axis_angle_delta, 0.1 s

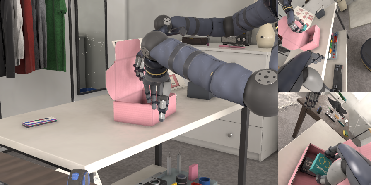R 522 -278 159, 0 0 -100, 50 87 0, 50, tips 16 14 125, 21 78 126, 4 78 125, -12 78 122, -28 75 109. L 464 126 130, 0 0 -100, 1 100 0, 96, tips 15 12 123, 21 -106 124, 4 -106 126, -13 -106 122, -28 -104 102. Base. Camera 431 1214 413, 9 -97 -21, -100 -9 0

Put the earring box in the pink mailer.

right position: 1.4 2.7 -1.3; rotation: 0.01 -0.07 1.00 7.0; gripper: 3.5; thumb: 0.0 1.8 -0.2; index: 0.0 -1.0 -0.1; middle: -0.1 -0.6 -0.1; ring: -0.1 -0.3 -0.1; little: 0.0 0.0 0.0
left position: 0.0 0.0 0.0; rotation: -0.90 0.44 0.02 0.1; thumb: 0.0 0.0 0.1; index: 0.0 0.0 0.0; middle: 0.0 0.0 0.0; ring: 0.0 0.0 0.0; little: 0.0 0.0 0.1
base: 0.0 0.0 0.0
